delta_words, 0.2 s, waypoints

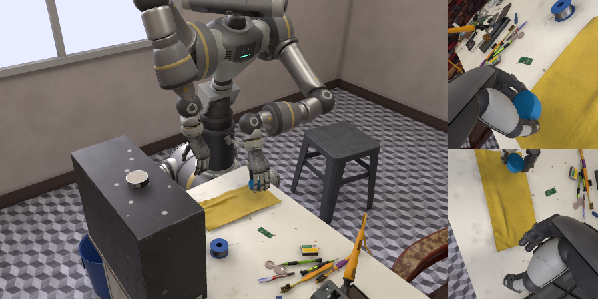R -99 723 1053, -46 88 12, 80 47 -37, 44, tips 13 11 105, 17 68 105, 3 68 105, -11 68 103, -23 70 92. L 104 826 1086, 0 100 0, -29 0 96, 34, tips 11 -19 105, 20 -66 107, 1 -64 109, -11 -74 102, -23 -74 92. Camera 889, 0 54 84, 100 0 0

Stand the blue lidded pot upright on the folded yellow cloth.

R right 0 close 1t500500500i500499500m500501500r500500500l500501500 L left 11 down 32 away 9 tipaway 0 close 15t500493499i499504499m500504499r500500500l500499500
